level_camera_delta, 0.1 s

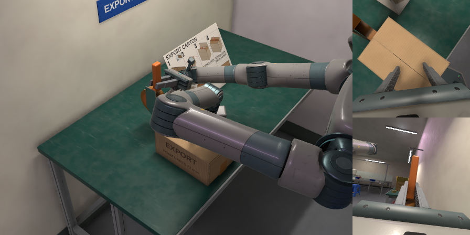R -84 934 1319, -64 -31 -71, -74 0 67, 22. L 113 1065 1156, -2 97 26, 100 0 8, 80. Base. Camera 1204, 0 64 77, 100 0 0

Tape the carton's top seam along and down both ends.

R500500500500500500478 L499506499500502500501 B500500500
